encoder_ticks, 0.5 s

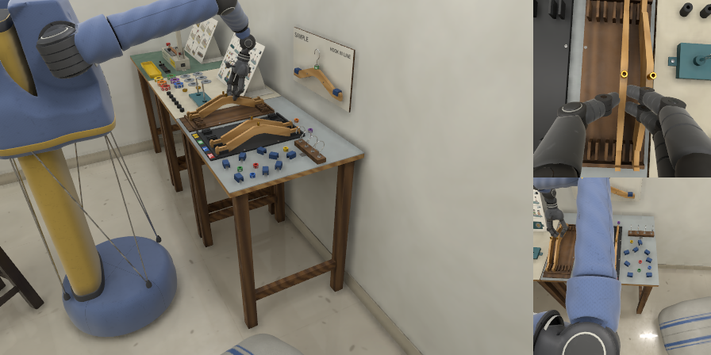R joints 103 -4 -122 72 -68 41 73, 750 161 912, -34 -1 -94, -3 100 0, 6, tips 0 -14 176, 15 14 178, -15 14 178. Torso joints 712. Base. Camera 152 -1672 1651, 32 78 -54, 91 -40 -4
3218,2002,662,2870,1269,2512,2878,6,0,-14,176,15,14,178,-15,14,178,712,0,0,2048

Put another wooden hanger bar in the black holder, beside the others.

3257,2060,671,2927,1245,2520,2859,0,0,10,163,15,-5,169,-15,-4,169,711,0,0,2047
